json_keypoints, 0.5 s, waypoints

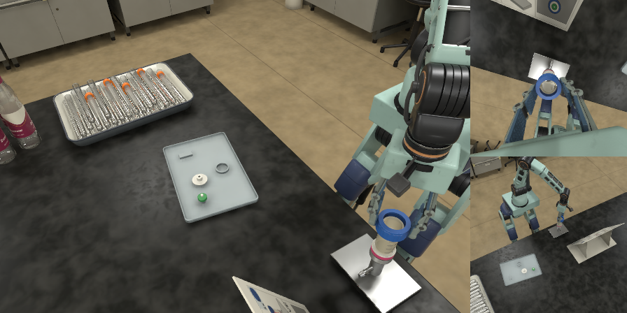R 373 198 200, 0 0 -100, 51 -86 0, 57. Base. Camera 812 403 763, -35 -63 -69, -85 53 -5
{"arm": {"points": [373.9, 198.3, 320.2, 353.8, 231.0, 200.2, 393.1, 165.0, 200.2]}, "base": [0.0, 0.0, 0.000]}

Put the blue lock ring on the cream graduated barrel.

{"arm": {"points": [372.1, 198.2, 312.6, 355.6, 226.6, 192.4, 389.8, 169.3, 192.7]}, "base": [-0.1, 0.0, 0.000]}
